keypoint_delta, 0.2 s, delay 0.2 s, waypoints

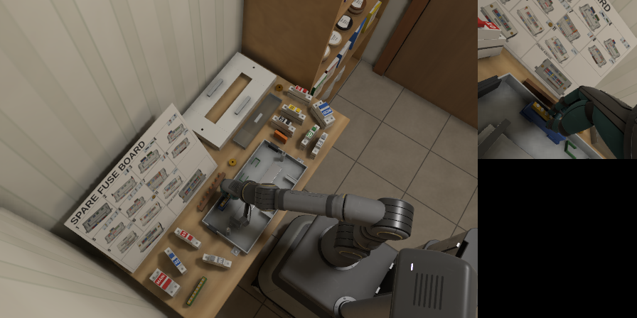R 1 1247 374, -6 100 2, -78 -6 62, 4, tips 13 29 105, 20 45 106, 6 47 106. Base. Camera 1290, 2 93 37, 100 -3 0

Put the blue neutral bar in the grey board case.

R499508500496499503503500498t502516494i497490495m499494497 B501501500
